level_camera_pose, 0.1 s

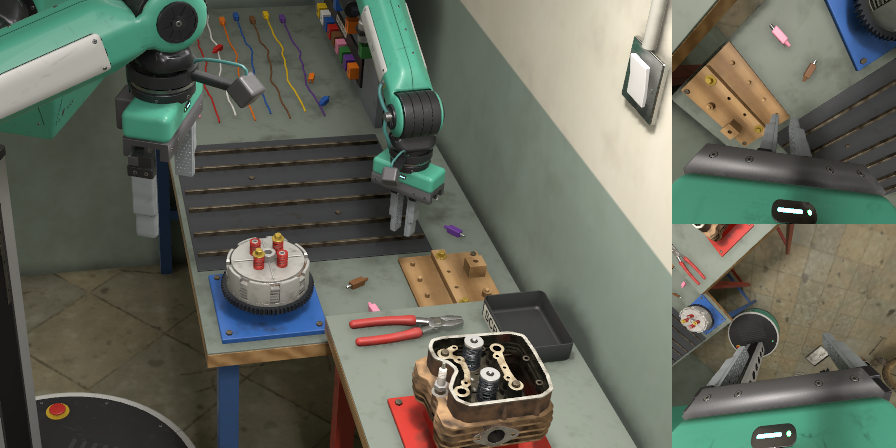R -141 636 978, 0 100 0, -20 0 -98, 110. L 168 1040 1536, 0 100 -1, -83 0 56, 16. Base. Camera 1138, 3 56 83, 100 -5 0
R465659495500600500480500402110 L542760634500600499417500556016 B500500500

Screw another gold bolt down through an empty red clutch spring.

L552763638500600499410500543016
